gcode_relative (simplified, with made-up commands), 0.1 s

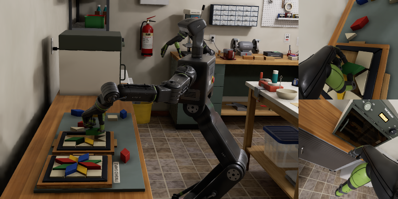R 248 -320 261, -1 0 -100, 97 26 -1, 96, tips 15 -12 123, 21 106 124, 4 106 125, -13 107 122, -28 104 102. L 299 716 61, 0 0 -100, -93 36 0, 18, tips 17 -24 107, 17 -69 108, 6 -45 63, -10 -42 56, -22 -42 51. Base. Camera -382 2107 615, 29 -92 -25, -95 -31 4

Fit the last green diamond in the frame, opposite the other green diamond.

T2 G91 G1 X-0.1 Y0.5 Z-2.1 A0.0 B0.0 C0.0 S2.9
